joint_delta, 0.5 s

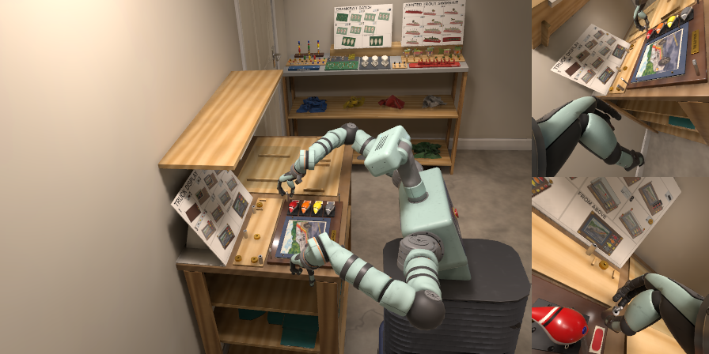R joints 118 68 -77 107 104 -108 120, 617 -181 55, 0 0 -100, 94 -35 0, 23, tips 13 22 104, 20 57 105, 5 57 105. L joints 115 117 -74 119 138 -75 17, 481 337 110, 0 0 -100, -82 57 0, 41, tips 13 -2 104, 12 -76 105, 5 -37 62. Torso joints 86. Base. Camera 295 1300 1085, 22 -82 -53, -97 -20 -10

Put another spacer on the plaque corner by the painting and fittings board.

R510501502494513492497501t500500500i500500500m501500500 L500500500500500500500501t500501500i500500500m500500500
